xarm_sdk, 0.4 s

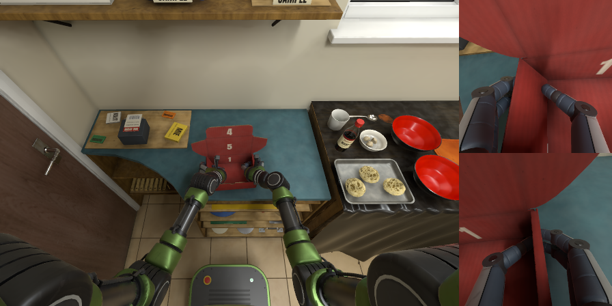R 603 -105 32, 78 2 -62, 4 -100 2, 3, tips 0 -8 143, 12 12 145, -12 12 145. L 581 91 39, 71 29 -64, 8 -94 -34, 23, tips 0 18 143, 12 -23 146, -12 -21 145. Base. Head 0 57. Camera 96 1 906, 54 0 -84, 0 -100 0
right.set_servo_cartesian([602.6, -105.0, 32.2, 177.9, -51.5, 4.0])
right.set_gripper_position(21)
right.move_thumb(0.0, -7.8, 142.7)
right.move_index(11.5, 12.3, 145.4)
right.move_middle(-11.5, 12.5, 145.1)
left.set_servo_cartesian([581.2, 90.8, 39.1, -152.0, -43.7, -15.1])
left.set_gripper_position(153)
left.move_thumb(0.0, 17.8, 142.9)
left.move_index(11.5, -23.4, 145.9)
left.move_middle(-11.5, -20.7, 144.8)
base.move(0.0, 0.0, 0.0)
head.move(-0.1, 57.3)

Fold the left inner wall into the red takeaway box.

right.set_servo_cartesian([602.0, -103.6, 21.7, 179.7, -53.8, 3.5])
right.set_gripper_position(2)
right.move_thumb(0.0, 14.1, 129.0)
right.move_index(11.5, -8.3, 135.6)
right.move_middle(-11.5, -5.8, 137.1)
left.set_servo_cartesian([582.4, 98.3, 29.2, -147.5, -40.5, -18.0])
left.set_gripper_position(0)
left.move_thumb(0.0, 9.3, 141.0)
left.move_index(11.5, -8.3, 142.3)
left.move_middle(-11.5, -14.7, 143.2)
base.move(0.0, -0.1, 0.0)
